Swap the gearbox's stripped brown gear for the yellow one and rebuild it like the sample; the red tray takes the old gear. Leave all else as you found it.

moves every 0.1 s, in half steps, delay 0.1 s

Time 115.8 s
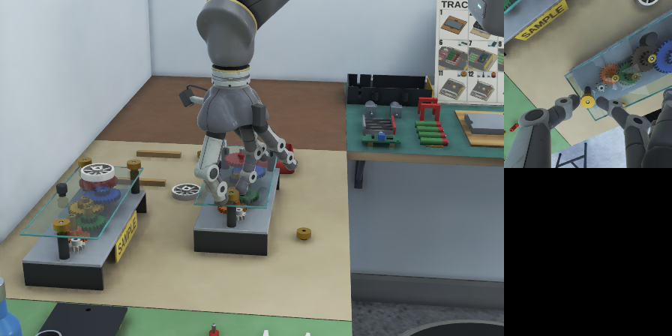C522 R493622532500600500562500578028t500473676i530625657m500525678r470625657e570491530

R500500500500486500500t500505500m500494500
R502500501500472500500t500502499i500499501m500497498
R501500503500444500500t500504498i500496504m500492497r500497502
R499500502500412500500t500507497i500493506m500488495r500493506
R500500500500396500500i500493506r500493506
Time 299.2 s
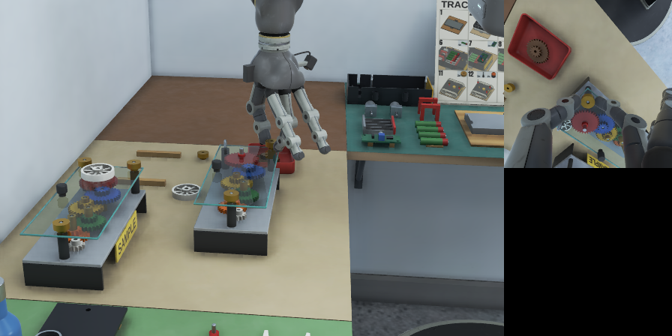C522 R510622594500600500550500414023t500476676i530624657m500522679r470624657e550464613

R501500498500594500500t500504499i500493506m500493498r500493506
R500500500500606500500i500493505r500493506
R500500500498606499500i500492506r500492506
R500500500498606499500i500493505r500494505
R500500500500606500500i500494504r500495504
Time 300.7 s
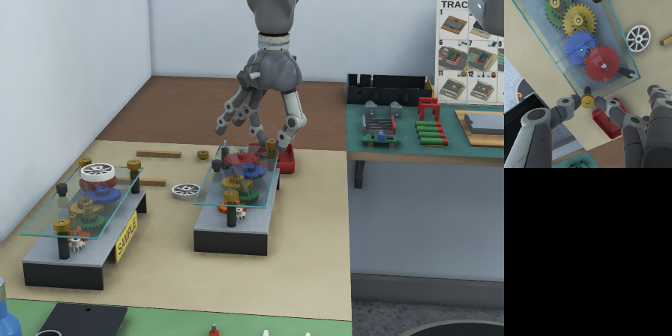C522 R510622594500600500429500571021t500476676i530608670m500521679r470613667e552464583

R502500501500606500500
R500500500500606500500
R501500498500606500500
R503500499500606500500
R502500501500606500500
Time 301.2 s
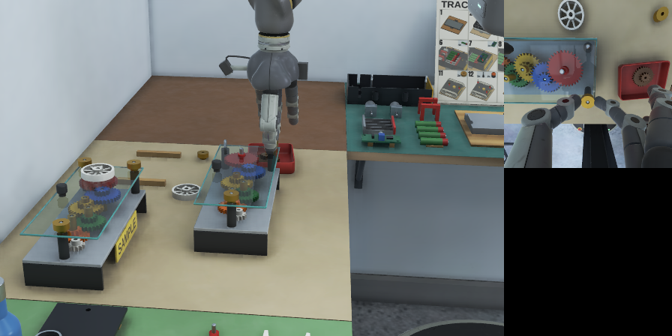C522 R511622594500600500525500597021t500476676i530608670m500521679r470613667e554468570

R500500500500606500500
R501500498500606500500
R500500500500598500500
R500500500500560500500
hold
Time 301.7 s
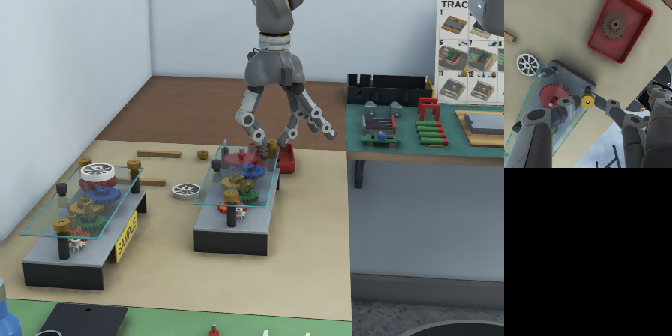C522 R511622594500600499595500531021t500476676i530608670m500521679r470613667e556475555

hold
hold
R500500500501496498500t500503499m500496499
R500500500501484498500t500501500m500499500r500501500
R500500500500446500500t500499500m500501500
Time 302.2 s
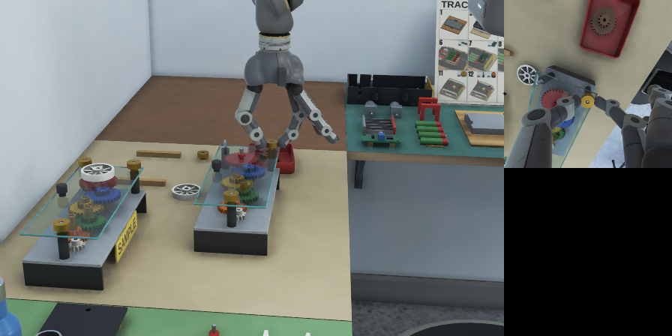C522 R511622594500600500597500524021t500476676i530608670m500521679r470613667e557475554

R502500501500408500500t500497500m500502500
R501500503500394500500t500496500m500503500
R500500500500390500500t500496500m500503500r500498502
R500500500500390500500
R500500500500390500500r500498501
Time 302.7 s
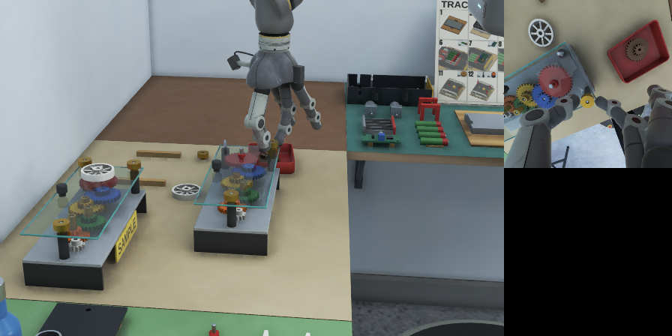C522 R511622594500600500550500587028t500473676i530608670m500524679r470614666e554469565

R500500500500390500500r500501500
R500500500500390500500t500499500
R499500502500392500500r500499501
R500500500500392500500
R500500500500392500500r500499501
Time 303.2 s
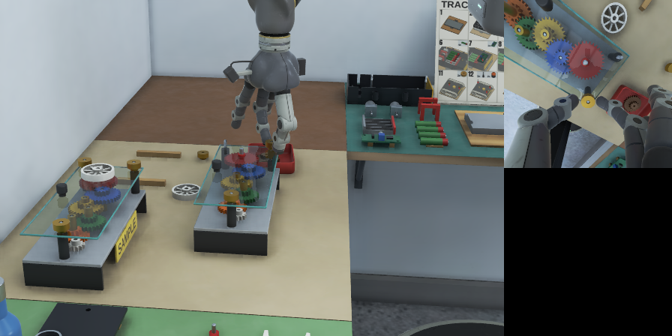C522 R511622594499600500448499586031t500471676i530608670m500525679r470613667e552464580

R500500500501392498500t500501500i500501499m500501500r500503498
R500500500501392498500r500503498
R500500500498390499500
R500500500498390499500m500501500
R500500500500392500500m500501499
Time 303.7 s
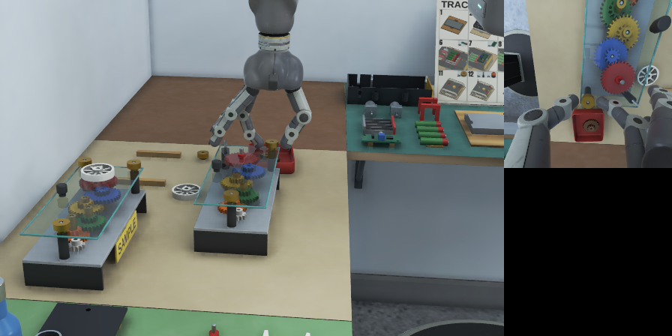C522 R511622594500600500400500496031t500472676i530609669m500525679r470614666e551463592

R500500500500392500500
R500500500500392500500i500504498r500502498
R500500500500392500500t500501500i500509494m500499500r500506495
R500500500500392500500i500511492
R500500500500392500500i500510492r500510492
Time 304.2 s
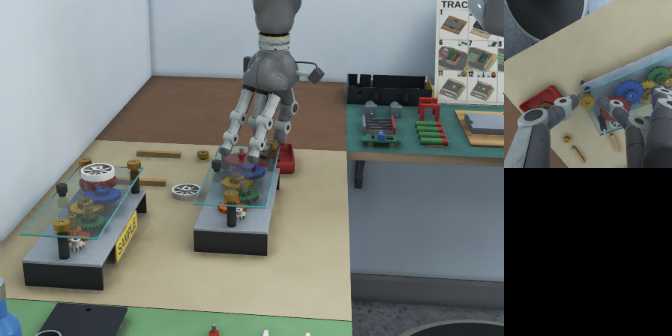C522 R511622594500600500454500411031t500472676i530613666m500526678r470614666e550463604

R502500501500392500500i500507494r500509492
R502500501500392500500i500505496r500508493e499506532
R500500500500400500500
R500500500500438500500r500505496
R499500502500480500500r500503497
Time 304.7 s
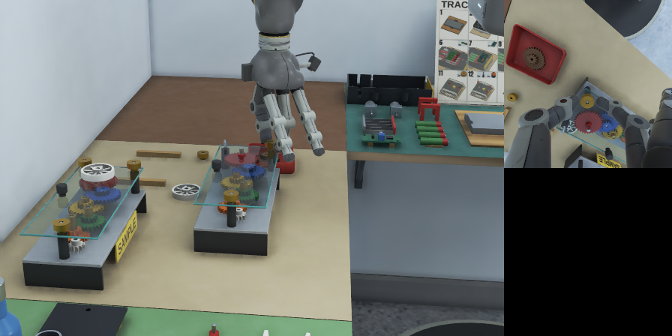C522 R511622594500600500553500415029t500473676i530624657m500525678r470622659e550465614

R500500500
hold
hold
hold
R499500502500502500500t500506500m500495500
